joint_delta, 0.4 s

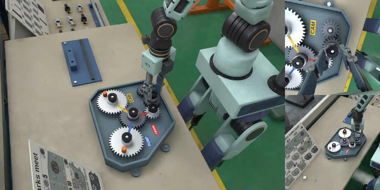R joints -12 9 -20 145 6 26 -127, 299 -32 101, 0 0 -100, -91 -41 1, 40. Torso joints 405. Base. Camera 605 551 828, -27 -60 -75, -94 34 7

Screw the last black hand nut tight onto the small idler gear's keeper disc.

R500500500500500500500477
